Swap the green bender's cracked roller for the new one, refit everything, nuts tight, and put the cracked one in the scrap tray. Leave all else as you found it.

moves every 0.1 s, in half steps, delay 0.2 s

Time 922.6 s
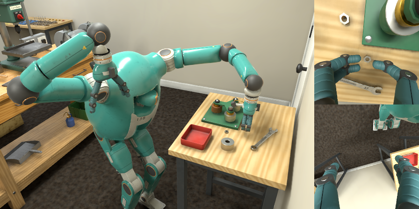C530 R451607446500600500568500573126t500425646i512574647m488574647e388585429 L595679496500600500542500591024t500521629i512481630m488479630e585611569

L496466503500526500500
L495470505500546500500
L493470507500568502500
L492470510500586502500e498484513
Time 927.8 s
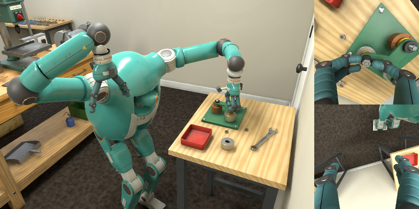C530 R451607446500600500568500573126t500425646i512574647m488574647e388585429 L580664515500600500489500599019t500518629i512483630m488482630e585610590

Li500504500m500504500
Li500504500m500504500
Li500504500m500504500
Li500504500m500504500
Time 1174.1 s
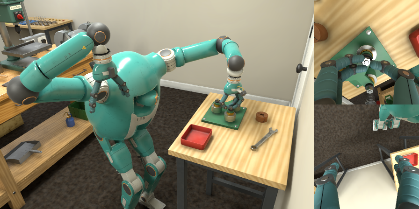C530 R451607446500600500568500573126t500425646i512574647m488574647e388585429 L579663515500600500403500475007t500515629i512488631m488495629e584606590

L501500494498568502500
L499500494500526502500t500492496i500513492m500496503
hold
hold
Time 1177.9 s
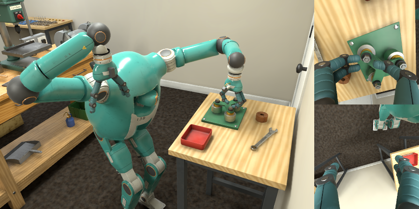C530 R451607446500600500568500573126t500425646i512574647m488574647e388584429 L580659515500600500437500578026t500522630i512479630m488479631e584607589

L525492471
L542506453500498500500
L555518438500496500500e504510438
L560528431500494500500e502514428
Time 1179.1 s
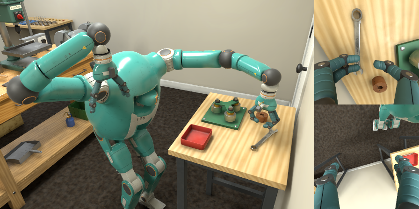C530 R451607446499600500568500573126t500425646i512574647m488574647e388584429 L608669482499600501432499573028t500523630i512478631m488478631e582614552

hold
hold
hold
L502514498500498500500
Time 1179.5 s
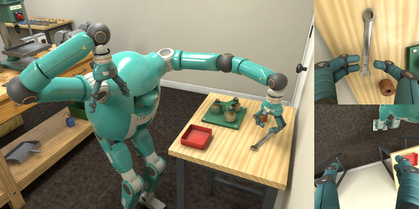C530 R451607446500600500568500573126t500425646i512574647m488574647e388584429 L612671478500600500431500573028t500523630i512478631m488478631e579616545

L503526495
L504536497
L502540500
L500544500
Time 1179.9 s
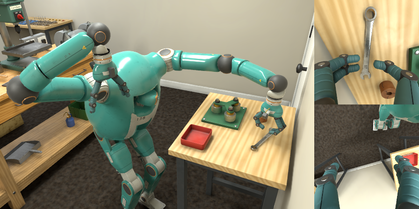C530 R451607446500600500568500573126t500425646i512574647m488574647e388584429 L612673478500600500431500572028t500523630i512478631m488478631e579617545

L500540500
L500530500
L500518500
L500510500
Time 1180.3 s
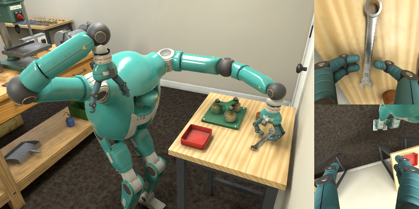C530 R451607446500600500568500573126t500425646i512574647m488574647e388584429 L612682478500600500431500572028t500523630i512478631m488478631e579622544

hold
hold
Lt500495500i500505500m500505500
hold
Lt500495500
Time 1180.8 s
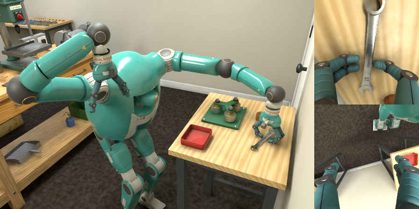C530 R451607446500600500568500573126t500425646i512574647m488574647e388584429 L612685477500600500431500572027t500523630i512478630m488478630e579623544

Lt500502500i500504501m500504501
Li500504501m500504501
Li500505500m500505500
Li500505500m500505500
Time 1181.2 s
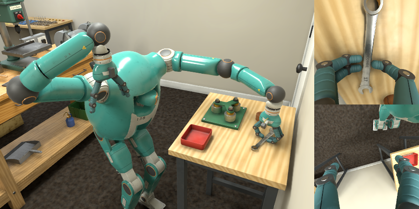C530 R451607446500600500568500573126t500425646i512574647m488574647e388584429 L612685477500600500431500572018t500518629i512483630m488483630e579623544

Li500505500m500505500
Li500505500m500505500
Li500505500m500505500
Lt500497500i500500499m500500499
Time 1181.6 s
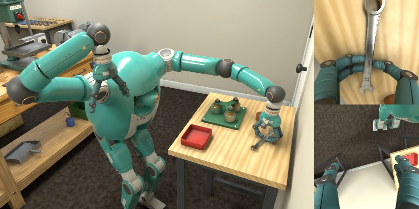C530 R451607446500600500568500573126t500425646i512574647m488574647e388584429 L612685477500600500431500572016t500522630i512489630m488488630e579623544

Lt500494498i500500499m500500499
Lt500492497i500501498m500502498
Li500503498
Lt500494498i500505498m500505498
Lt500495499i500504499m500504499
Lt500496499m500503499
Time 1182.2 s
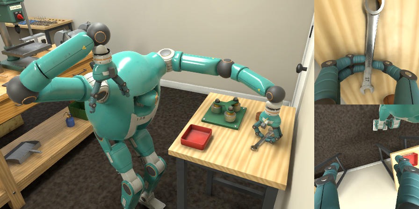C530 R451607446500600500568500573126t500425646i512574647m488574647e388584429 L612685478500600500431500572013t500519629i512490630m488489630e579623544

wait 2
L500490500
L500478502500498500500
L499470506500492500500
L494466511500484500500t500495498i500504498m500504498
L488462523500472500500
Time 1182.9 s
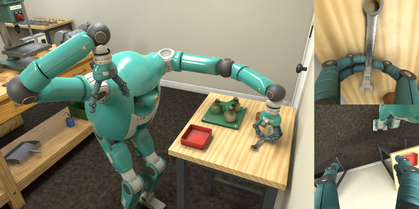C530 R451607446499600500568500573126t500425646i512574647m488574647e388584429 L612683478500600500430500572012t500519630i512490631m488490630e579622545

L484462534500460500500
L480464545500448500500t500494497i500505497m500505498
L477466551500442500500
L478466553502438500500
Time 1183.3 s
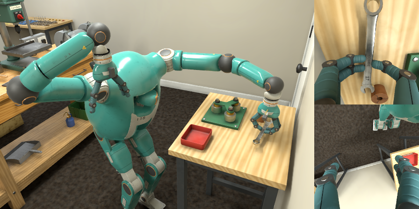C530 R451607446500600500568500573126t500425646i512574647m488574647e388584429 L610675483500600500417500556012t500519630i512490631m488490630e582618552

L477468551502436500500
L475468552500436500500
L476470554500438502500
L478470553500438502500
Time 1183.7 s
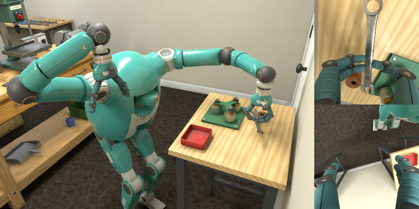C530 R451607446500600500568500573126t500425646i512574647m488574647e388584429 L605668494500600500401500514012t500519630i512490631m488490631e585613566

L478472553502436500500
L476476554502434500500e496474554
L476480554502434502500
L476482554500434502500
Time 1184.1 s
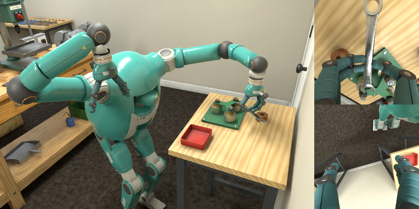C530 R451607446500600500568500573126t500425646i512574647m488574647e388584429 L600661506500600500406500467012t500519630i512490631m488490631e585609579

L476486556500434500500
L474492556502434500500
L474496556502434502500
L476498556502434502500
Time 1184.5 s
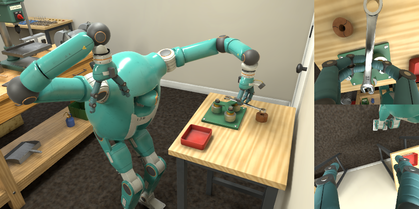C530 R451607446500600500568500573126t500425646i512574647m488574647e388585429 L595658518500600499433499426012t500519630i512490631m488490631e584605592

L478500553502434500500
L477500549502440500500
L480500543500448500500
L486500531500462500500
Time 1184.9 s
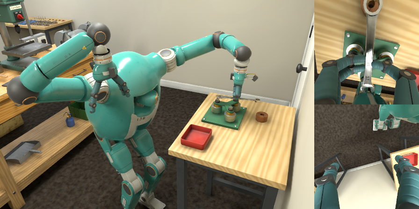C530 R451607446500600500568500573126t500425646i512574647m488574647e388585429 L589657530499600500476500403012t500519630i512490631m488490631e580603604

L492500522500474502500
L496500511
L498500502502496500500
hold
